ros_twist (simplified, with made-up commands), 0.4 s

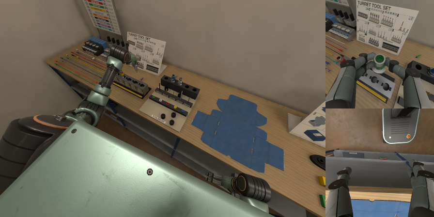R 227 -256 48, 1 0 -100, 1 100 0, 126, tips 0 -75 146, 12 74 147, -12 74 147. L 675 507 292, 74 29 -61, 33 -94 -4, 18, tips 0 18 145, 12 -16 146, -12 -19 147. Base. Head 24 57. Camera 118 34 737, 50 22 -84, 41 -91 0

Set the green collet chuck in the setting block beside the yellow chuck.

right_twist: {linear: {x: 0.000, y: -0.001, z: 0.000}, angular: {x: 0.00, y: 0.00, z: 0.00}}
right_gripper: {position: 0.126}
right_thumb: {thumb_x: 0.000, thumb_y: 0.000, thumb_z: 0.000}
right_index: {index_x: 0.000, index_y: 0.000, index_z: 0.000}
right_middle: {middle_x: 0.000, middle_y: 0.000, middle_z: 0.000}
left_twist: {linear: {x: 0.000, y: -0.001, z: 0.000}, angular: {x: 0.00, y: 0.00, z: 0.00}}
left_gripper: {position: 0.003}
left_thumb: {thumb_x: 0.000, thumb_y: 0.000, thumb_z: 0.000}
left_index: {index_x: 0.000, index_y: 0.000, index_z: 0.000}
left_middle: {middle_x: 0.000, middle_y: 0.000, middle_z: 0.000}
cmd_vel: {linear: {x: 0.003, y: 0.026}, angular: {z: 0.153}}
head: {pan: 0.00, tilt: 0.00}
